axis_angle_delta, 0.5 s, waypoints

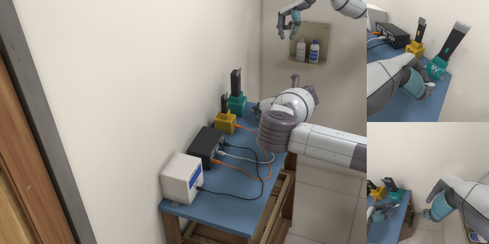R 620 -558 295, 1 42 -91, 92 -37 -16, 10, tips 22 37 153, 23 79 155, 9 55 92. L 702 -336 46, 44 -64 -63, -79 -61 6, 9, tips 21 -37 153, 23 -80 155, 8 -54 93. Base. Camera 461 1275 1233, 29 -74 -61, -95 -29 -10

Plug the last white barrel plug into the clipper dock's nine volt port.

right position: 0.0 0.0 0.0; gripper: 1.0; thumb: 0.0 0.0 0.0; index: 0.0 0.0 0.0; middle: 0.0 0.0 -0.1
left position: 2.0 -0.7 -1.0; rotation: -0.74 -0.38 -0.56 0.9; gripper: 1.0; thumb: 0.0 0.0 0.0; index: 0.0 0.0 0.0; middle: 0.0 0.0 -0.1
